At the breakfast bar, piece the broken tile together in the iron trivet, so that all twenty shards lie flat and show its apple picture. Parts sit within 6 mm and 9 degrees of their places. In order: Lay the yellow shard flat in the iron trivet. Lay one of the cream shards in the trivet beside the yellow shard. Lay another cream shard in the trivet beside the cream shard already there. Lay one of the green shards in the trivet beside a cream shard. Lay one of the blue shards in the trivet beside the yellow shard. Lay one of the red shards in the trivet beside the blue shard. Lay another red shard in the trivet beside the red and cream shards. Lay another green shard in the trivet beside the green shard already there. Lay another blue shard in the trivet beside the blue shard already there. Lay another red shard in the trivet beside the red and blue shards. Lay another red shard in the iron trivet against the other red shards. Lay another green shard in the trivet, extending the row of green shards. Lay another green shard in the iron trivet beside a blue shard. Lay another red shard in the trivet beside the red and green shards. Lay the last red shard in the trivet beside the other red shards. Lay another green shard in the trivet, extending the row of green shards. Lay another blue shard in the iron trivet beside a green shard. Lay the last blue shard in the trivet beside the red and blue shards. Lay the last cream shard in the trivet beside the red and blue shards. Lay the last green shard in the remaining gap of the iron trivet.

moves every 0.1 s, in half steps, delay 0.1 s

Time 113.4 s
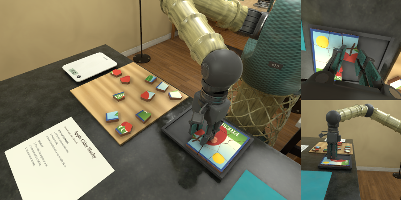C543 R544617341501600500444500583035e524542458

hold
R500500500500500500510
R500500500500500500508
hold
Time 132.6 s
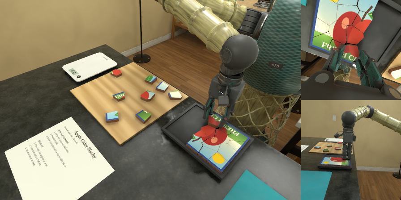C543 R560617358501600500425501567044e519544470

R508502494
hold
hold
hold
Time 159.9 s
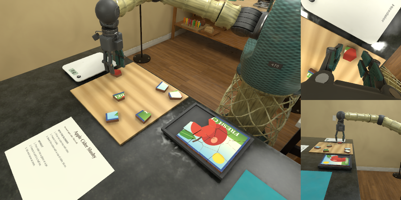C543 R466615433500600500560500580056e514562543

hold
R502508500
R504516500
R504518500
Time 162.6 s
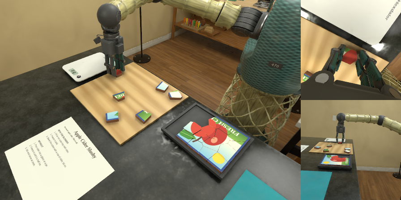C543 R466619433500600500560500580042e513563544

hold
R506484496500502500500
R515470487500506500500
R544466462500522500500e499482480
R573472439500536500500e496476464
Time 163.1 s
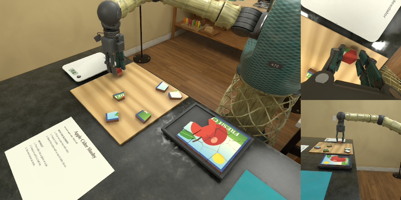C543 R470615430500600499566500575042e513561542

R591480424500544500500e496470452
R596486419500548498500
R596490419500550498500
R594492422500548498500e501462438
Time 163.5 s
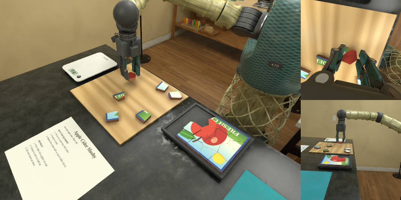C543 R489612413500600501588500548042e513553530

R594494422498548498500e501468434
R594496420498550498500e505464430
R596496417498550500500e508458424
R598496419500550500500e512458419
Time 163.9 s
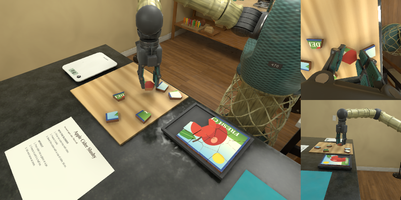C543 R509611395500600500599500513042e513545515

R596496419498550498500e516460417
R594498420498550498500e520460415
R594498420498550498500e524460411
R596500419500548498500e530460409
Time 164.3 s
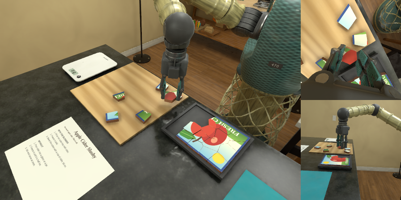C543 R529610377500600500597500475042e517536496

R596502419500548500500e534464406
R591504424498548500500e536468410
R569510441498538500500e529478431
R546512462498524498500
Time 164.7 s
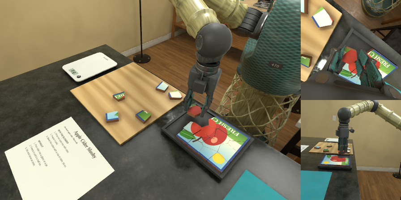C543 R548612360499600501582501443042e524529476

R521510483498512498500
R506506494
R500504500
hold
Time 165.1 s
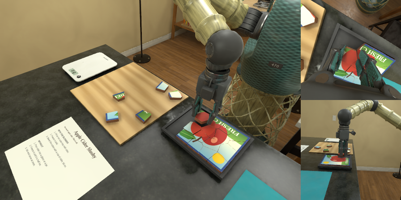C543 R550614359500600500580500441042e525528473

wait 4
R500500500
hold
hold
hold
R500500500
R500504500
R500506500
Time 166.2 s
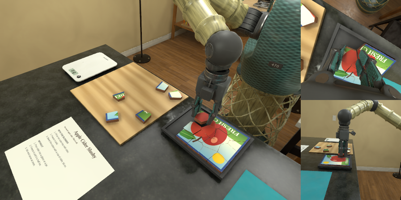C543 R549614359500600500581500441042e525529473

R502510500
R502510500
R502510500
R500510498
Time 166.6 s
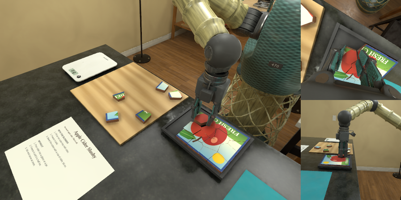C543 R550616359500600500581500441042e525529473

R502506494
R504502490
R504500492
hold
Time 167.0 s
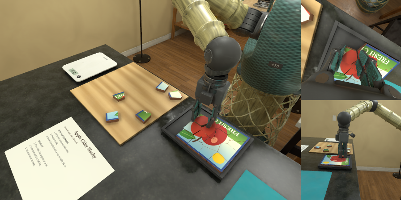C543 R550617358500600500581500441042e526529471

hold
R500498500500500500510
R502498500500500500508
R502500500
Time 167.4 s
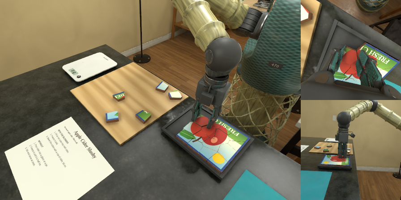C543 R550617357500600500581500441050e526529471

hold
hold
hold
R494484502500498500507e496502506
R482472507500494500500e495502516
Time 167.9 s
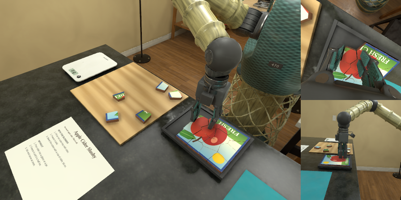C543 R550617358500600500581500441051e525529472

R449472520500484500500e484508537
R414480536500476500500e474520553
R392488543500472500500e469528562
R388494547500470500500e471532561
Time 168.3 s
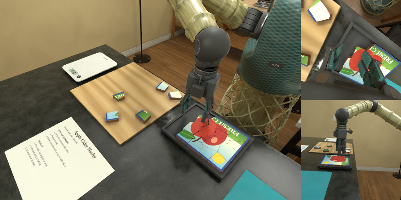C543 R536612363500600500588500452057e521533482

R390496545500470502500e475530557
R392498545502470502500e476532551
R392498543502468502500e480530547
R390500545500468502500e482528545
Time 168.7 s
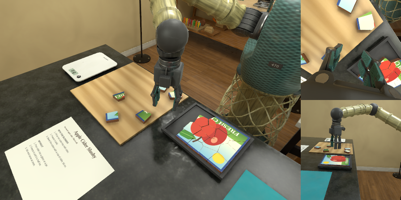C543 R510611375501600500597499477057e516540494

R390502545500470502500e484528541
R390502545500470502500e486526535
R392506543500470502500e487528529
R396508541500472502500e489526525
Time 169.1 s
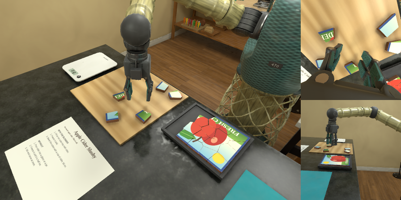C543 R489612384501600500600499497057e512546502

R421512532500478502500e493520514
R451514520500486502500e494514508
R480512507
R496506500500498502500
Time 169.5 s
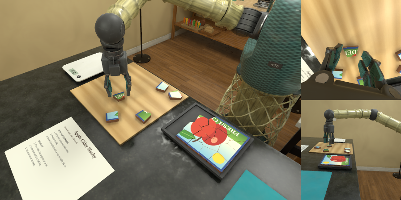C543 R474615391501600500599499511057e511550505

hold
R502500500
hold
hold
hold
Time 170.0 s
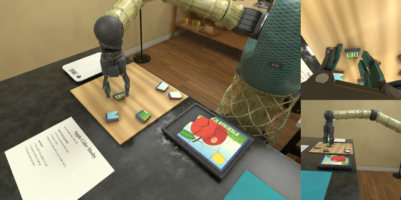C543 R473616391500600500599500511057e511550505

hold
hold
R504498498
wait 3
R502508500
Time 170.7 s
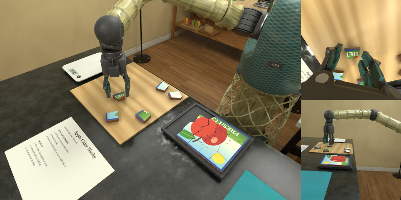C543 R474616391500600500599500511057e511550505

R502516498
R500518498
R500512500
R502506500
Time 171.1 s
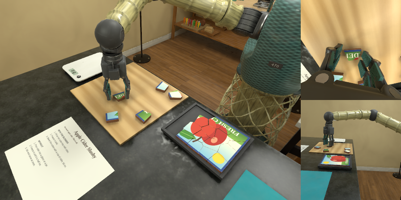C543 R473619391500600500599500511057e511551505

R502502500
hold
R502500500
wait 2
R502500500500500500487
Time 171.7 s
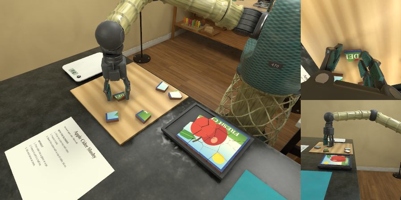C543 R474620391500600500599500511057e511551505

hold
hold
hold
hold
R502498498500500500496
